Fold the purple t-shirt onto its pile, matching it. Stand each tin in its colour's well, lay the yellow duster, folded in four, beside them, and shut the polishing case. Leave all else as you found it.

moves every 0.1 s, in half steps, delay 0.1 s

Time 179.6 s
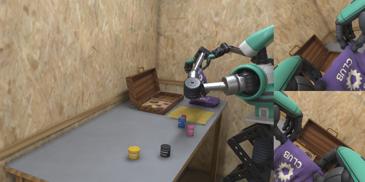C515 R620597752474596494407477530002t518545621i521563626m504560626r487554622l473556609e732578779 L599597728501596527546523414002t518456622i519438626m505440626r488447622l472446609e579599624

R536500548500492500500 L544500543498492500500
R536502548500494498500 L544498543500494500500
R536500548500494498500 L542500541500494500500
R534500546500494500500 L542502541500492500500
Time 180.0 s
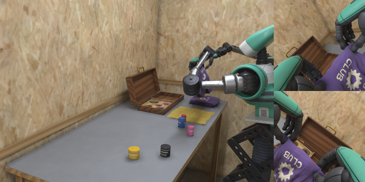C515 R627597761475597493406477525002t518545621i521563626m504560626r487554622l473556609e742581778 L607597736500596526550523416002t518456622i519438626m505440626r488447622l472446609e580598637

R534500548500492500500 L542502541500492500500
R536500548500492498500 L544500543500494500500
R536500548500494498500 L544500541500494500500e519482556
R534502548500494500500 L542500541500492500500
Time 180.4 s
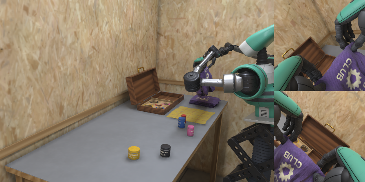C515 R635598772476597491404478520002t518545621i521563626m504560626r487554622l473556609e750583775 L617598745499597526554522419002t518456622i519438626m505440626r488447622l472446609e584596650

R534500548500492500500 L542500541500492500500
R534498548500492500500 L542500543500494500500
R536500548500494498500 L542500541500494500500
R536502546500494498500 L544500541500492500500
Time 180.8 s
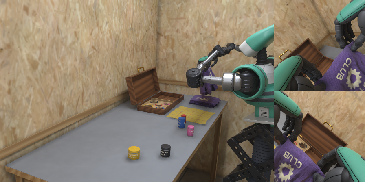C515 R641598780476597490404478515002t518545621i521563626m504560626r487554622l473556609e755585773 L625598753498597526558522422002t518456622i519438626m505440626r488447622l472446609e589593662

R536502546500494498500 L544500541500492498500
R536502546500494500500 L542502541500492498500
R538506544500494498500 L541506537500494500500e535486540
R537510538500494498500 L543510533500496500500e535488536
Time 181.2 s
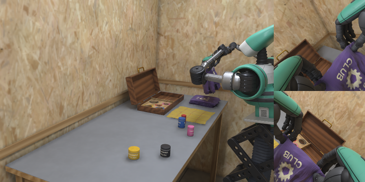C515 R650599791478597489403479511002t518545621i521563626m504560626r487554622l473556609e759585771 L634599763498597525563521425002t518456622i519438626m505440626r488447622l472446609e597591672

R538516531 L544516527500496498500e532492532
R542524525500498498500 L545524522498498498500e528490527
R543528521499498496500 L545530518e523482521
R544530515 L544530515498500498500e520476516
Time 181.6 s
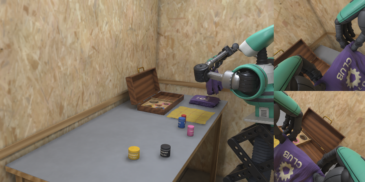C515 R658603797479597488402480508002t518545621i521563626m504560626r487554622l473556609e763586769 L644603768498597523565519426002t518456622i519438626m505440626r488447622l472446609e604588679

R540530511499500496500 L540530511e518476512
R534526510 L533524508e515476510
R523518507 L523520505500500498500e509480505
R515512504 L515512504e506484503
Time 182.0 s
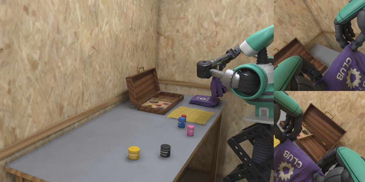C515 R665608799481597488402482508002t518545621i521563626m504560626r487554622l473556609e769586766 L651608771498597523565518426002t518456622i519438626m505440626r488447622l472446609e608583682

R506508501500500498500 L504508501e502484500
R502508500 L500508500e500486498
L498504498498500500500
L500500498
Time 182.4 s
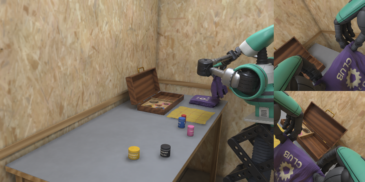C515 R667611800482598487402483508002t518545621i521563626m504560626r487554622l473556609e770587765 L653611771499597522565518426002t518456622i519438626m505440626r488447622l472446609e608580682

R500500500
hold
hold
R500508500 L498508500e498496498
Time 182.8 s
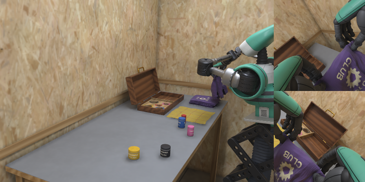C515 R667611800482598487402483508002t518545621i521563626m504560626r487554622l473556609e770587765 L653611771499598522565517426002t518456622i519438626m505440626r488447622l472446609e609580682

R498520500500500498500 L498522500500500498500e496498497
R498532502 L496532501
R496536502500500498500 L496538501498500498500
R494540503499500496500 L494540501496500497500
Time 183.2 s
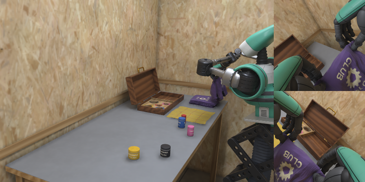C515 R667616800483598487402484508002t518545621i521563626m504560626r487554622l473556609e770587765 L652616771500598522565516426002t518456622i519438626m505440626r488447622l472446609e608580682

R490538503 L492538503
R487536508501500496500 L487536506498500498500
R483534508501500496500 L483534508498500498500
R477530511499500496500 L477530511498500496500
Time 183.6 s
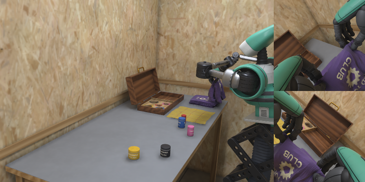C515 R665624801486598487401487508002t518545621i521563626m504560626r487554622l473556609e768588766 L650624773502598519565514425002t518456622i519438626m505440626r488447622l472446609e607584682

R475528511499502496500 L473528511498500496500
R473528513499502496500 L471528512498500496500e493508495
R472528514501500496500 L473528511
R472528514501500496500 L472528514498498498500
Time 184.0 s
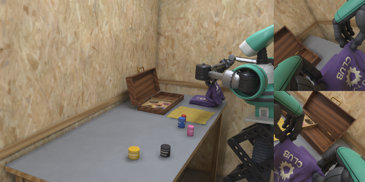C515 R660630804489598487401490508002t518545621i521563626m504560626r487554622l473556609e763589769 L645630775504598517566510425002t518456622i519438626m505440626r488447622l472446609e606587681

R473528513499500496500 L473528513496500499500
R473528513499500496500e468500516 L472528514496500497500
R472526514499500496500 L471526512
R470524514501500496500 L471526512498500498500
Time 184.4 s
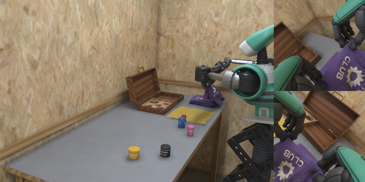C515 R654636807492599486401493508002t518545621i521563626m504560626r487554622l473556609e756590773 L639636778506599514566507425002t518456622i519438626m505440626r488447622l472446609e605590681

R470526514 L470524514498500498500
R472526514499500496500 L470526514498500496500
R472524516499500496500 L470526514498500496500
R470524514501500496500 L470526514498500498500
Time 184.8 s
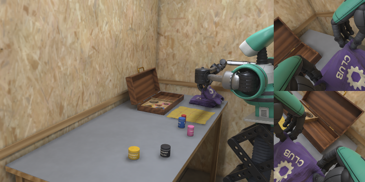C515 R648641809494599486400495508002t518545621i521563626m504560626r487554622l473556609e749591776 L634641781507599513566505425002t518456622i519438626m505440626r488447622l472446609e605593680

R470524514 L470526514498498498500
R470524514499502496500 L472524514498500498500
R470524516499502496500 L472524514498500496500
R470524516501500496500i499479492 L470524514496500497500e507504505
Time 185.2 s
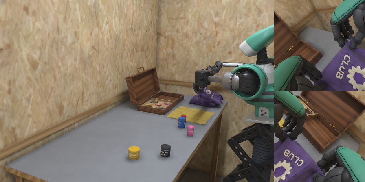C515 R641647813497599486400499508002t518545621i521563626m504560626r487554622l473556609e741593778 L627647784509599511566502425002t518456622i519438626m505440626r488447622l472446609e606596681

R470524514501500496500 L470526514496500497500
R470524514499500494500 L470524516496500497500
R470524514499500492500 L470524516495500495500
R472522514501500492500i497479492e450500500 L472520514496500497500
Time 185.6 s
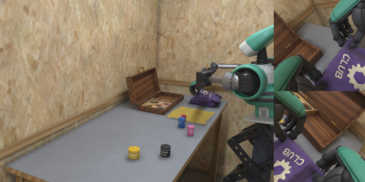C515 R635652816501599485400502508002t519544621i523562626m504560626r487554622l473556609e731595779 L621652787512599507566497425002t518456622i519438626m505440626r488447622l472446609e608598682

R475520511501500494500 L475518511496498497500
R483512508501500496500t501524488 L483512508
R491508505l500499500 L489508505498500498500
R497502504r500499500
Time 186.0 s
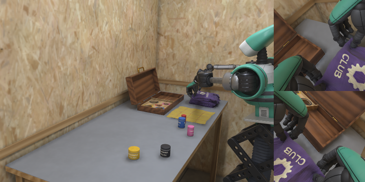C515 R631656818505599486401507508002t518544622i521562626m504560626r487554622l473556609e722596779 L617656789515599505566494425002t518456622i519438626m505440626r488447622l472446609e611599684

R498500500i499478492m500489495 L498500500
Rt501524487
hold
Rt501525487
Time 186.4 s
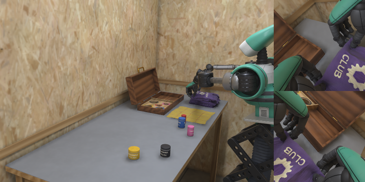C515 R630656818505599486401507508002t518544622i521562626m503559626r487553622l473555609e721596779 L616656790515599504566493425002t518456622i519438626m505440626r488447622l472446609e612600684

hold
R500500502t501523488i499479492m501490496 L498500500t501477488i501520492m500511495l500499500
R496498502t499509495i499489495m501497497r500507501l499506501 L494500501t500490495i501511496m500504497r499494500l499493501
R493498505t497489501i499502498m501507499r500511500l498512501 L492498501t498511501i501498498m499494498r499486500l499486501
R491498505t497479502i499509499m501511499r500514500l500513501 L490498503t497520502i500491499m500489499r500483500l500485500
R493498505t497477503i500510500m500511500r500509499l499512500 L490498503t497522503i500489500m500489500r500488499l501489499
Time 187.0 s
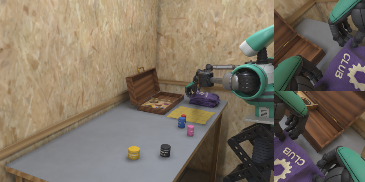C515 R629656819505599486401507508008t517540622i521563625m504563625r487561622l471563610e720596779 L615656790515599504566493425008t517461622i521438625m504437625r487438622l471436610e612600685

R492498503t498485501r500509500l501508499 L492496503m500493501r500493499l501493499
R493496505t499495500i500502500m500502500 L492496503t499505500i500498500m500498500
R491496505 L492496503r500499500
R491496505t500501500 L492496503t500499500
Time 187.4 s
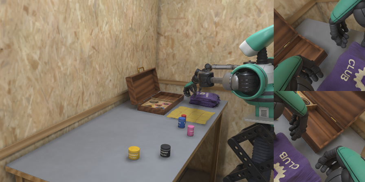C515 R628656820505599486401507508035t515521624i521572625m504572625r487570622l472573609e717596779 L613655791515599504566493425036t515479625i521428626m504428625r487429621l472427609e613600685

R490496503 L490494503
R493494505 L490494503
R493494505 L492496503
R493496505 L492496503
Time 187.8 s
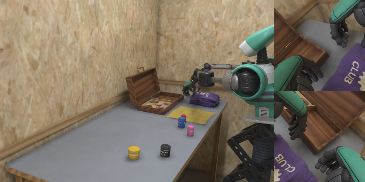C515 R626655821505599486401507508034t515522624i521571625m504571625r487572622l472573609e714596779 L611655791515599504566493425034t515478625i521429625m504429625r487429621l472427609e613599685

R492496503 L490494503
R493494505 L490494503
R491494505 L490496503
R492492503t500495500i500505500m500505500r500505500l500506500 L494494503t500504500i500496500m500496500r500495500l500496500
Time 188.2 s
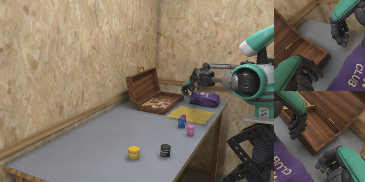C515 R625654822506599486401507508034t515522624i521571625m504571625r487572622l472573609e711596778 L609654792515599504566493425034t515478625i521429625m504429625r487429621l472427609e614599686

R498488500t500491500i500509500m500509500r500509500l500509500 L496488501t500509500i500491500m500491500r500490500l500493500
R502478500502502502500l500509500 L499478496502504504500l500493500
R504464499503504506500 L501464494503506506500r500495500l500495500
R506450499505504507500i500502500r500502500 L503452490503510508500t500501500i500499500m500499500r500499500
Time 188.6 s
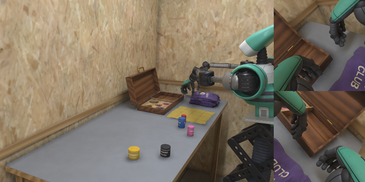C515 R624651823505599487401506509050t515514624i521579625m504580625r487580622l472582609e711595778 L608651792513599505565495424050t515486625i521421625m504420625r487420621l472420609e614598686

R512444496505506507500t500493500i500507500m500506500r500507500l500506500e543474509 L506442481503514508500t500505500i500494500m500495500r500495500l500493500e461470477
R515444494505508507500t500489500i500511500m500511500r500511500l501507500e549472508 L508440471503516508500t500511500i500489500m500489500r500490500l500489499
R519446492505510505500 L511442462501518506500m500490500r500490500
R523448491505510505500 L515444458499520504500
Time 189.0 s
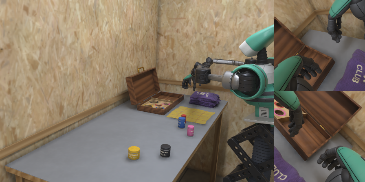C515 R626640822499600490401500514067t514506624i521588625m504588625r487588622l473590609e720591780 L610639788508599506557500418065t514493625i521413625m504413625r487412621l472409609e606593681

R525454491504512503500l500503499 L518448451498522502500
R527456490504512503500 L520450449498524502500
R527458489504512501500 L519452447498524502500
R529458488504512501500 L519452447496524502500t501505500i500495500m500495500r500495500l500496498
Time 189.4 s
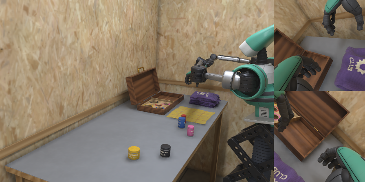C515 R631630820495600494403496522073t514503624i521591625m504591625r487591622l473593608e730587780 L613629778506600504544501410073t514497625i521410625m504409625r487409621l472407608e597589673

R531460488504512503500 L519454445496524502500
R533460490504514503500 L521456445498522502500l500496498e472478457
R533460490504514501500 L521460443499522504500i500498500
R535460489504514501500 L521458443499522504500m500499500
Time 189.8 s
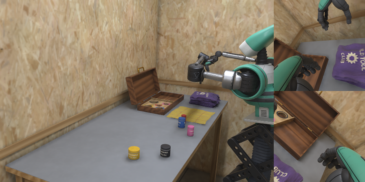C515 R637622818493600498405494531073t514503624i521591625m504591625r487591622l473593608e739585778 L617619767504600502528501404082t515502625i521405625m504405625r487404621l473407608e591585664

R535460489504514503500 L521462441496524502500
R535464489504514501500 L519464443496522502500
R531468490504514501500 L518468449499520504500
R525474493504510501500 L513474460498516502500
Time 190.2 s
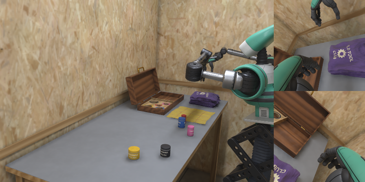C515 R644614816491600503409491541073t514503624i521591625m504591625r487591622l473593608e748583776 L621612755501600501513501401083t515502625i521404625m504404625r487404621l473407608e586582656

R517482494502506502500 L509482473498510500500
R510490497500504500500 L506490485498506500500
L503496494
hold
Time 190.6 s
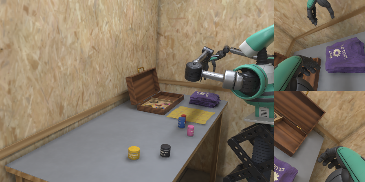C515 R648611815490599504411489545073t514503624i521591625m504591625r487591622l473593608e752583775 L623609749500600500506500400083t515502625i521404625m504404625r487404621l473407608e585581652

hold
L500498500
hold
hold
L500498500
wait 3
B501501501
B506505504
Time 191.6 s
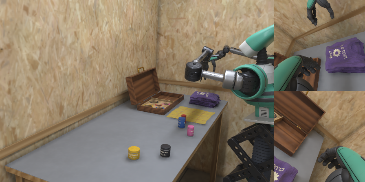C515 R647611815491599504411490545073t514503624i521591625m504591625r487591622l473593608e752583775 L623608749500600500506500400083t515502625i521404625m504404625r487404621l473407608e585581652

B515511510
B523517516
B529522521
B533525524
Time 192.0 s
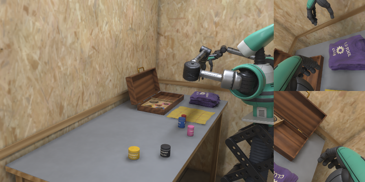C515 R638611814490599504410489543073t514503624i521591625m504591625r487591622l473593608e742583777 L615608748499600500508500400083t515502625i521404625m504404625r487404621l473407608e578581650

R498498498 B534526524
B532524523
L504498499 B528521520
B522517516
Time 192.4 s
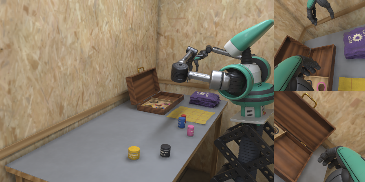C515 R609611811490599503407490536073t514503624i521591625m504591625r487591622l473593608e717583780 L590608743500600500515500401083t515502625i521404625m504404625r487404621l473407608e562581643

B514511510
R506498499
hold
hold
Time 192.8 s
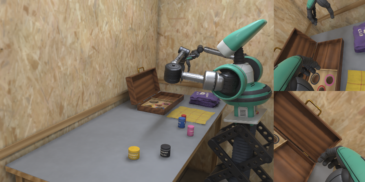C515 R595611808491600503406490533073t514503624i521591625m504591625r487591622l473593608e705583782 L579609740501600500518500402083t515502625i521404625m504404625r487404621l473407608e554581639

hold
hold
hold
hold
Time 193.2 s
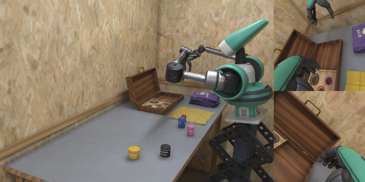C515 R597611809490599503406489533073t514503624i521591625m504591625r487591622l473593608e705583781 L581608740500600500518500402083t515502625i521404625m504404625r487404621l473407608e555581639

hold
hold
hold
Lt500503500i500497500m500498500r500509500l499499500
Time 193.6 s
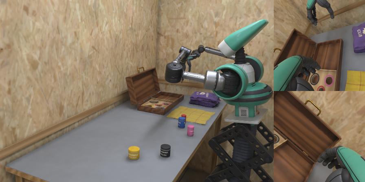C515 R597611809490599503406490533073t514503624i521591625m504591625r487591622l473593608e705583781 L580608740500600500518500402083t515502625i521404625m504404625r487404621l473407608e554581639

Lt500506499i501494500m501495500r500531492l501520503
Lt500508498i502492499m502492500r502553465l505547489
Lt500507498m502492500r503544449l507553463
Lt500505499i501497499r502523459l504532451
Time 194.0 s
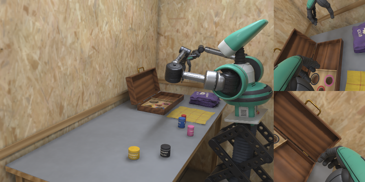C515 R596611809490599503406490533073t514503624i521591625m504591625r487591622l473593608e705583781 L580608740500600500518500402094t515507624i522397625m505399625r488438611l475430610e554581639

Lr501504481l501508466
Lr500500497
Lr500500498l501500498
Ri500501500 Lr500500498l501500498
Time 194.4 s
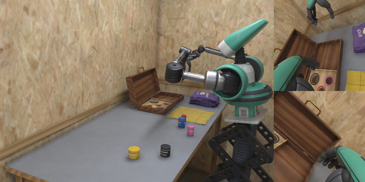C515 R597611809490599503406490533073t514503624i521591625m504591625r487591622l473593608e705583781 L580608740500600500518500402096t515512623i523395624m506394625r490460570l479462562e555581639

Rt500497501i500504501m500502501r500493499l500498501
Rt501491501i501506501m501507501r500474491l502480503 Lr500500498
Rt501487499i502512499m502512500r502455470l506455491 Lr500500498l500500499
Rt501489498i502508499m502513499r503458451l507448465 Lr500500498
Rt500494498i501507498r503477459l503469452
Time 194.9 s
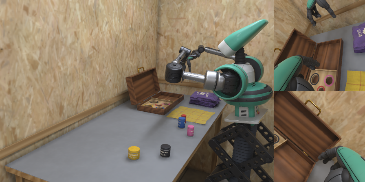C515 R597611809490599503406490533093t515492624i523601626m505600626r488553603l476558606e705583781 L580608740500600500518500402096t515512623i523395624m506394625r490460568l479462560e555581639

Ri501503499l501491465 Ll500499499
Rl500502483
Rr500500495l500501494
Rr500500498l501500498
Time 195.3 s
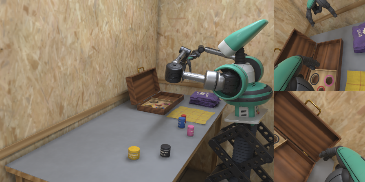C515 R597611809490599503406490533096t515488623i524606624m506606625r490540570l479539562e705583781 L580608740500600500518500402096t515512623i523395624m506394625r490460567l479461559e554581639

Rr500500498l500500499
Rr500500498
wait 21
R499500494t500509501i500493501m500496500 L495502493500498500500t500492501i500507501m500503500
R496502488500498500500t500515501i500487501m500490500 L486504482500496500500t500490501i500509501m500505500
